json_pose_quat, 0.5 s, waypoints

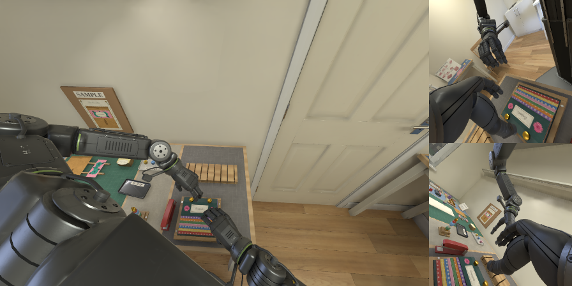R 257 154 188, 17 62 -76, 20 74 65, 40, tips 13 13 105, 18 66 105, 3 66 106, -10 66 102, -23 68 92. L 306 278 180, 0 0 -100, -9 100 0, 60, tips 13 -3 104, 20 -76 105, 5 -76 105, -9 -34 55, -18 -33 50. Base. Head 33 46. Camera 120 46 739, 58 38 -72, 54 -84 0
{"right": {"position": [0.257, 0.154, 0.188], "rotation": [0.046, 0.126, 0.930, 0.341], "gripper": 0.040, "thumb": [0.013, 0.013, 0.105], "index": [0.018, 0.066, 0.105], "middle": [0.003, 0.066, 0.106], "ring": [-0.010, 0.066, 0.102], "little": [-0.023, 0.068, 0.092]}, "left": {"position": [0.306, 0.278, 0.180], "rotation": [0.000, 0.048, -0.999, 0.001], "gripper": 0.060, "thumb": [0.013, -0.003, 0.104], "index": [0.020, -0.076, 0.105], "middle": [0.005, -0.076, 0.105], "ring": [-0.009, -0.034, 0.055], "little": [-0.018, -0.033, 0.050]}, "base": [0.000, 0.000, 0.000], "head": [0.572, 0.802]}

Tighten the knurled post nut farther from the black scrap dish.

{"done": true}
